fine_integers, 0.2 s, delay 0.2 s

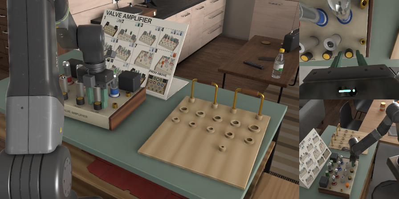R 138 467 81, 0 0 -100, 86 -52 0, 43. Base. Camera 233 -452 610, 7 87 -49, 100 -8 1
13783,46714,8108,27356,15422,-9,4276,0,0,0

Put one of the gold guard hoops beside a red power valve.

17932,47669,11410,26222,17267,3,3376,8,-27,-1
